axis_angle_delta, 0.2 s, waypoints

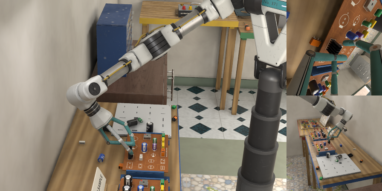R 546 -250 59, -42 45 -79, -51 60 62, 49, tips 0 29 180, 28 15 200, -27 15 200. Base. Camera 1498 844 1033, -61 -65 -45, -74 67 2

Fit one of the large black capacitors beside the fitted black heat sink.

position: -0.7 -0.7 2.0; rotation: -0.58 -0.81 0.08 0.1; gripper: 4.8; thumb: 0.0 0.0 0.0; index: 0.0 0.0 0.0; middle: 0.0 0.0 0.0
base: 0.0 0.0 0.0
